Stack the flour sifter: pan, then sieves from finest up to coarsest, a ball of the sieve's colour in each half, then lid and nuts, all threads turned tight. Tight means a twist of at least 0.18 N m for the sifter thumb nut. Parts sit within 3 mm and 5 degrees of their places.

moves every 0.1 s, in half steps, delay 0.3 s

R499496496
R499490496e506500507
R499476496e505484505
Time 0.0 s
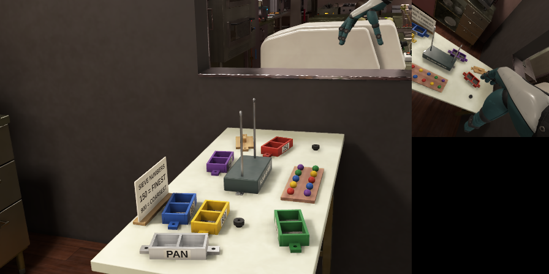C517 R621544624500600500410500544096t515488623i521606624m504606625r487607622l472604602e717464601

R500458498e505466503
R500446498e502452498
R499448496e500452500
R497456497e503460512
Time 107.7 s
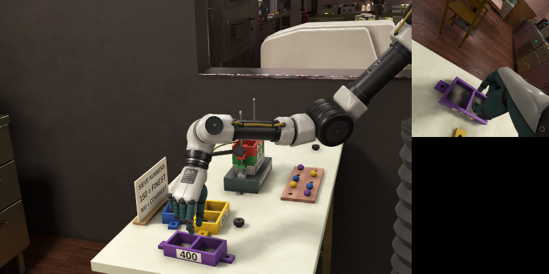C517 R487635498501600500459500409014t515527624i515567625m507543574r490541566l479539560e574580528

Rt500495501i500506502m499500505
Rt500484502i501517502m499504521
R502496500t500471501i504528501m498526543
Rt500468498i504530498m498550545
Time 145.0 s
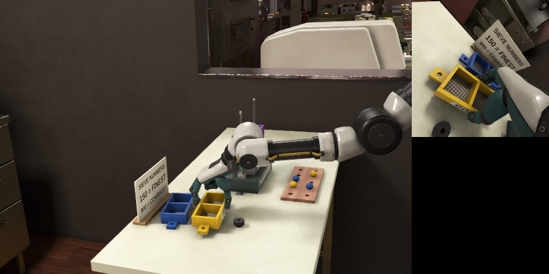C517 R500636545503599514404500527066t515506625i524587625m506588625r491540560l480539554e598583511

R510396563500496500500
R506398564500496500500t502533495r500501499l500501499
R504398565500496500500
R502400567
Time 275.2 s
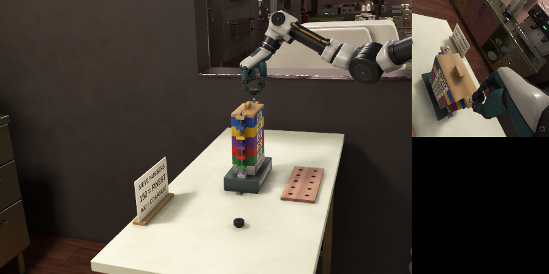C517 R536580628500600500404500473013t515528624i515566626m506545562r490542556l478542551e618556590

R505508497
R503508497
R503508497
R503510495
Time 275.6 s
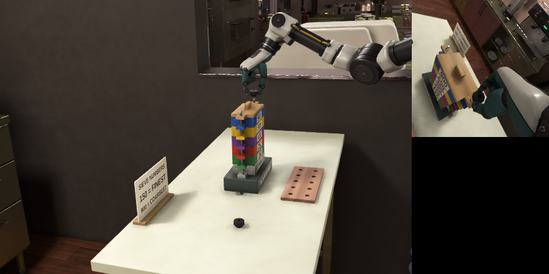C517 R536582628500600500404500473013t515528624i515566626m506545562r490542556l478542551e619557590

R503508495
R502508498
R502508498
R502506498
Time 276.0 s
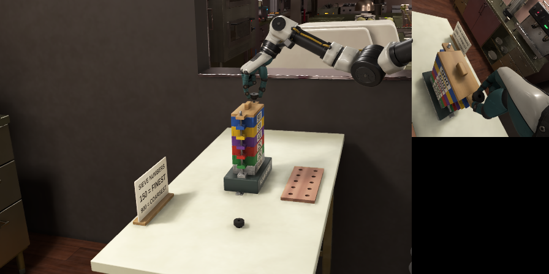C517 R536585628500600500404500473013t515528624i515566626m506545562r490542556l478542551e620558590

R503502495
R503496495
hold
hold
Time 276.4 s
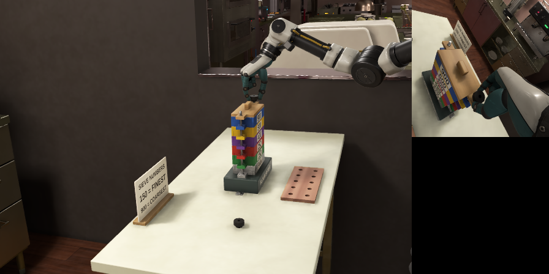C517 R536586628500600500404500473013t514528624i515566626m506545562r490542556l478542551e620558590

hold
hold
hold
R503496495500536500500
R503496495500572500500
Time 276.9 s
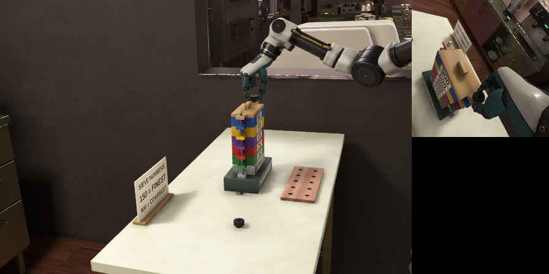C517 R536586628500600500404500473013t514528624i515566626m506545562r490542556l478542551e620558590

R503496495500594500500
R501498496500600500500
R501498496502608500500t504514496r500501500
R501498496502612500500
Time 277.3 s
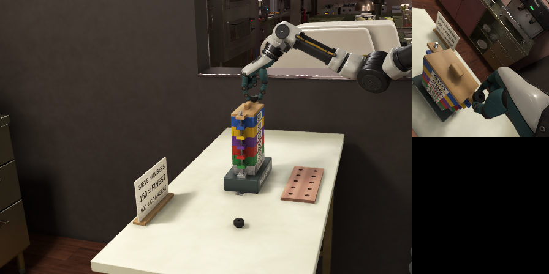C517 R536586628500600500401500512012t514528624i515566626m506545562r490542556l478542551e625565589

R503496495502600500500
R503496495500560500500
hold
hold
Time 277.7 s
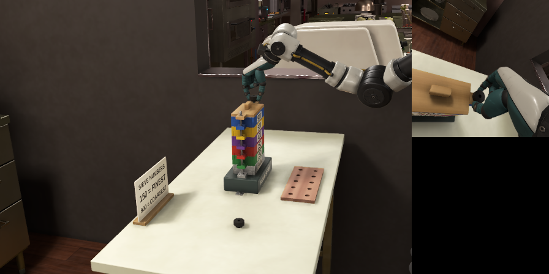C517 R536586628500600500433500575012t515529624i515567626m506545562r490543556l478542551e618572577

hold
R506496489t500508498i501490497
R510496481t499501500i500498500
R517494474t499497500i500501500
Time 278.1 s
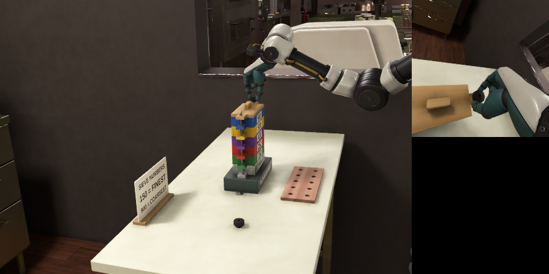C517 R536586628500600500441500581012t516529624i515567626m506545562r490543556l478542551e616572576

R522494469t500493501i501500500
R523496466500500498500t500490501i501499499m500499502r500499501l500499501
R524496470t500480500i502505498m500499505r500500503l500500503
R526496480t500477500i502506498m500499506r500498505l501498505
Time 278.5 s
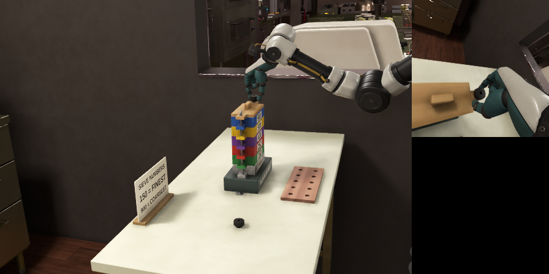C517 R538585625499600500441499581021t515528624i513582627m506545562r490543556l478542551e619574575

R531496491m500500506r500499503l500499503
R533494493i501494501m500500506r500497504l501498505
R530494487i501489502m500500505r500498504
R520494477i501487503m500499504l501499503
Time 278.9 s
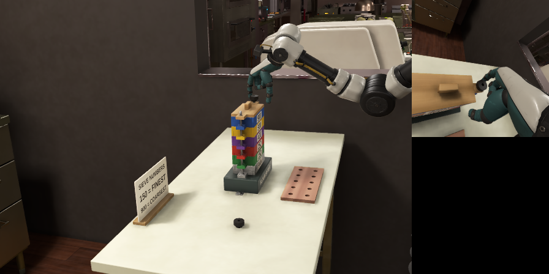C517 R543586622500600500441500581053t515505625i516602623m506544568r490541561l478540555e623577576

R508494472i502486503r500500502
R495496468i503489502r500501502l500500501
R485498470
R479498478
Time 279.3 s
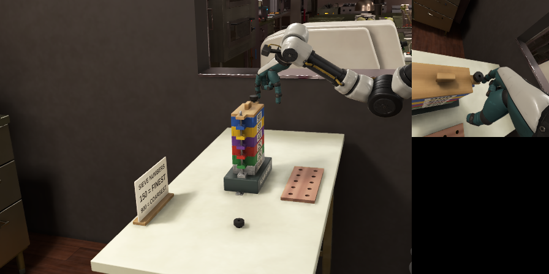C517 R547585619500600500442500581050t515502625i514591625m506543574r490539565l479539559e627578577

R477496487i499504500
R474496495i499506500
R478496503
R484496512i499505499
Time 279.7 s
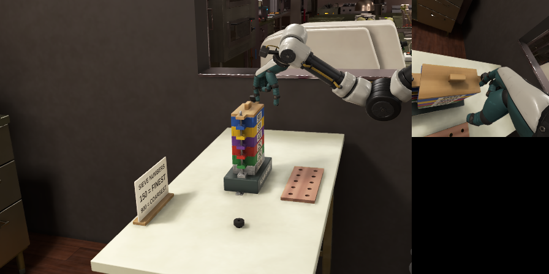C517 R543585615500600500441500581048t516502625i516586626m506543574r490540566l479539560e623579573

R490496521i499505499
R499496525i498505499
R512496526i498506499
R524496523
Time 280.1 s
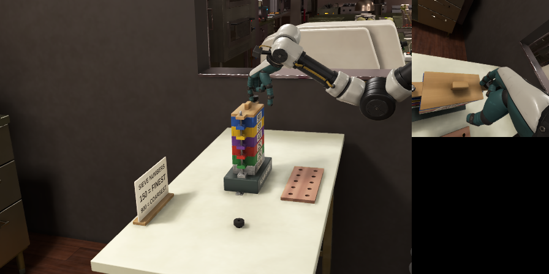C517 R539586616500600500441501581049t515502625i516588626m506543574r490540566l479539560e619577572

R533496519i496502499
R537494508i496496500
R534494495i497492501
R526494480i499490501
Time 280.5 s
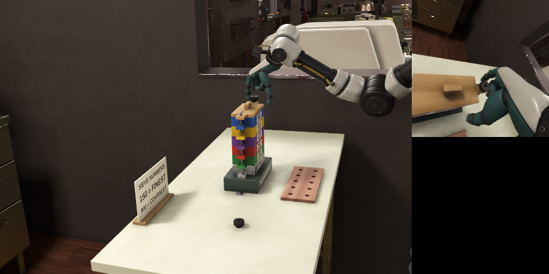C517 R541586621500600500441500581055t515502625i516601624m506543574r490540566l479539560e622576576

R516496472i500490502
R504496471i502491502
R494498471
R484500475i503498500
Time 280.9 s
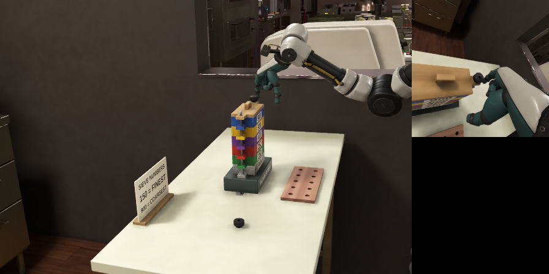C517 R547585620500600500442500581051t515502625i512593624m506543574r490540566l479539560e627578578

R477498480i502501500
R475498489i501503500
R475496497i501505500
R479496507i500505500
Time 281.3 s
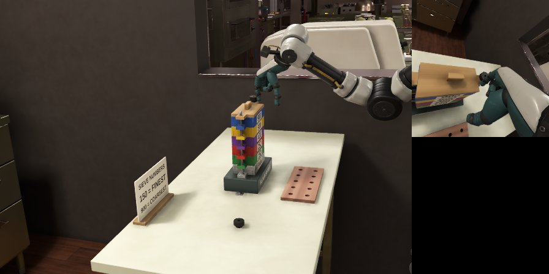C517 R544586615500600500441500581048t516502625i515586626m506543574r490540566l479539560e624579573

R485496518i500506499
R495496524i499506499
R506496525i499506499
R518496525
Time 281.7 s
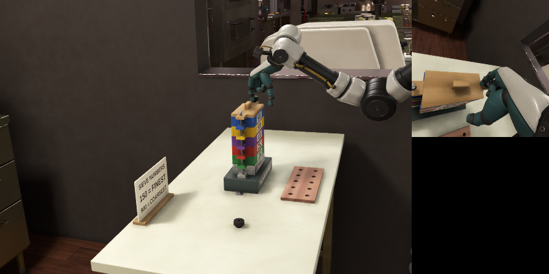C517 R539586616500600500441501581049t516502625i516589626m506543574r490540566l479539560e619578571

R529496522i497503499
R536496513
R535494501i496493501
R530494487i498490501
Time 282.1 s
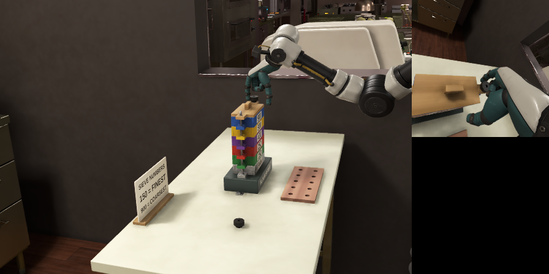C517 R541586621500600500441500580055t515502625i517600624m506543574r490540566l479539560e621576575

R522494477i499489502
R510498471i501490501
R499498469i502492501
R489500470i503495501
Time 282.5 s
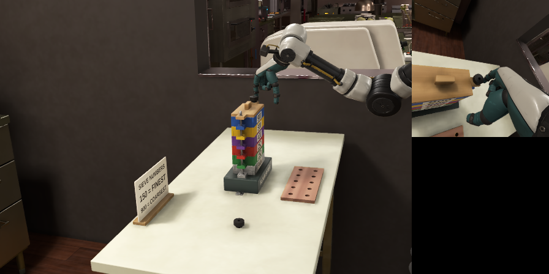C517 R547586621500600500442500581052t515502625i512595624m506543574r490540566l479539560e627578578

R480500474
R476498483i502501501
R474496491i501504500
R478496503i500504500
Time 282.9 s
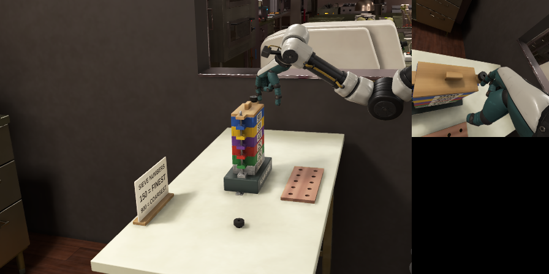C517 R545586615500600500441500581048t516502625i514586626m506543574r490540566l479539560e625580574

R482496512i500505499
R492496518
R497496523i499505499
R495496526i498506499
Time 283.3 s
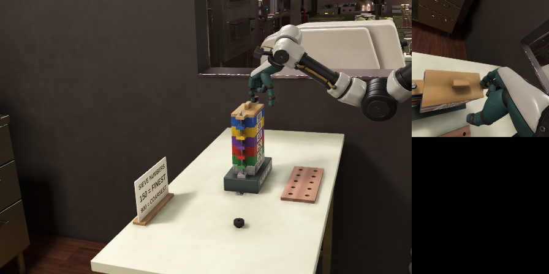C517 R540586615500600500441501581049t516502625i516588626m506543574r490540566l479539560e619578571

R490494527i497506499
R494478518i497504499
R499464506i499501500
R504460501i501498501
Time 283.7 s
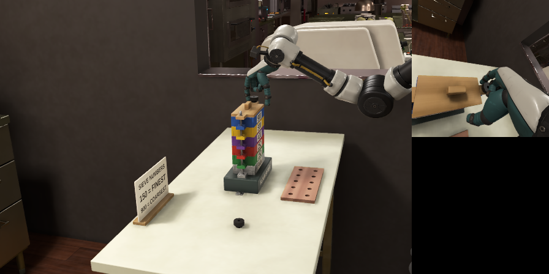C517 R538586620500600500441501581051t515502625i515593625m506543574r490540566l479539560e617575573

R507468505
R510478508
R510486510i500499500
hold
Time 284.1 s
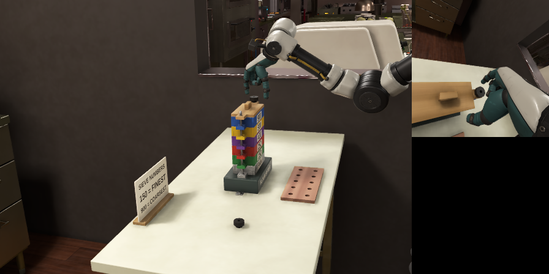C517 R538580622500600500441500581051t515502625i515593626m506543574r490540566l479539560e616573574

hold
hold
R509482496500504500500
R518472496500508500500
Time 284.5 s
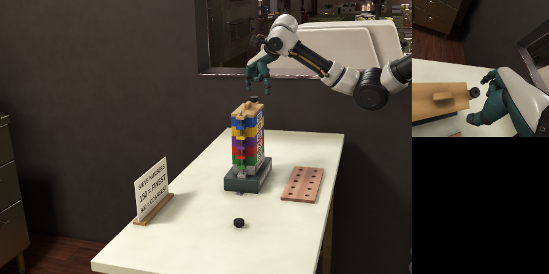C517 R539579624500600500441500581051t515502625i515592626m506543574r490540566l479539560e616572576

R530478497500510502500
R540498497500508500500
R538522496500502500500
R527538494500494500500
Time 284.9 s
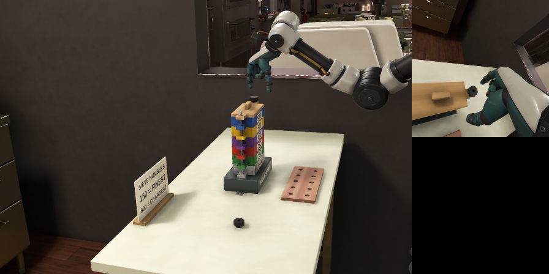C517 R542576623500600500445500583051t515502625i515592626m506543574r490540566l479539560e617572577

R512544491500490500500
R504538491500492500500
R499520484
R497506478
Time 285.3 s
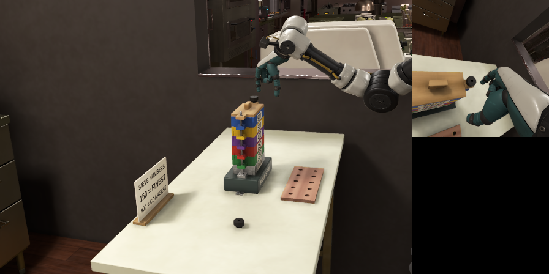C517 R547583623500600500443500582051t515502625i515592626m506543574r490540566l479539560e627576580

R498498472
R499498469500498500500i501499500
R491498469i502499500
R481498471i503500500
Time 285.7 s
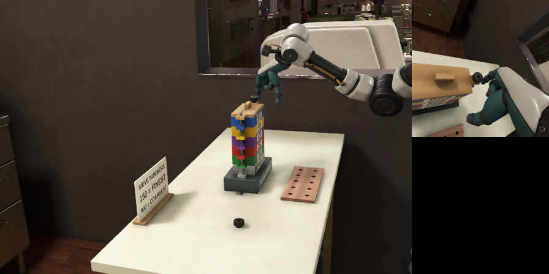C517 R547586620500600500442500582051t515502625i513593625m506543574r490540566l479539560e627578578

R473498477
R471498488i502503500
R471496500i502504500
R477496509
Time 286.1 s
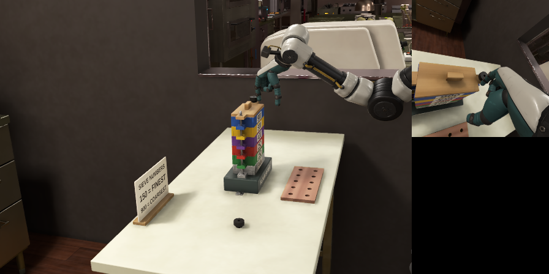C517 R545586615500600500442500581049t516502625i515589626m506543574r490540566l479539560e624580573

R488496519i500505500
R499496523
R509496525i498502499
R519496522i498502499
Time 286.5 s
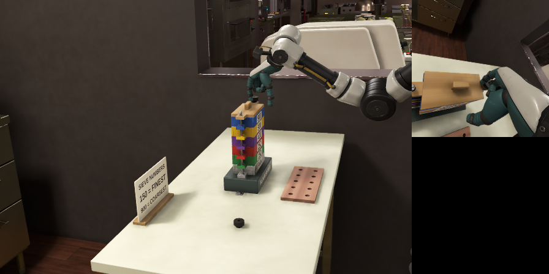C517 R539586616500600500441500581051t516502625i517592626m506543574r490540566l479539560e619578571

R529496518i496499499
R535494511i497495500
R536494496i497490501
R529494483i498488502
